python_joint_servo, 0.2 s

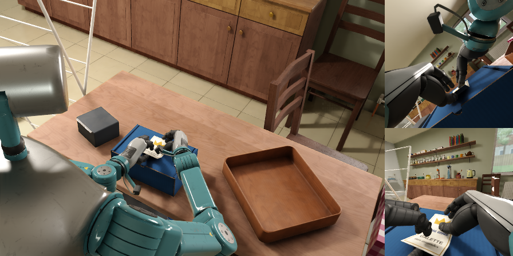R joints 47 23 -55 79 33 -20 63, 622 -17 866, 20 74 -64, 96 -4 26, 23, tips 16 28 124, 21 67 126, 4 66 125. L joints 45 14 -78 96 -44 -76 89, 549 2 875, 72 -3 -70, -70 -2 -72, 15, tips 15 -32 124, 21 -62 126, 4 -62 125. Torso joints 291. Base. Camera -259 -454 1778, 71 27 -65, 42 -90 9
right.servo_j([0.826, 0.405, -0.960, 1.379, 0.572, -0.344, 1.095])
right.gripper.move(0.023)
right.move_thumb(0.016, 0.028, 0.124)
right.move_index(0.021, 0.067, 0.126)
right.move_middle(0.004, 0.066, 0.125)
left.servo_j([0.780, 0.244, -1.368, 1.679, -0.762, -1.324, 1.556])
left.gripper.move(0.015)
left.move_thumb(0.015, -0.032, 0.124)
left.move_index(0.021, -0.062, 0.126)
left.move_middle(0.004, -0.062, 0.125)
torso.move(0.291)
base.move(0.000, 0.000, 0.000)

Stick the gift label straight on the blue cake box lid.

right.servo_j([0.823, 0.400, -0.970, 1.359, 0.572, -0.339, 1.089])
right.gripper.move(0.029)
right.move_thumb(0.006, 0.022, 0.124)
left.servo_j([0.781, 0.244, -1.368, 1.681, -0.761, -1.325, 1.553])
left.move_middle(0.004, -0.062, 0.126)
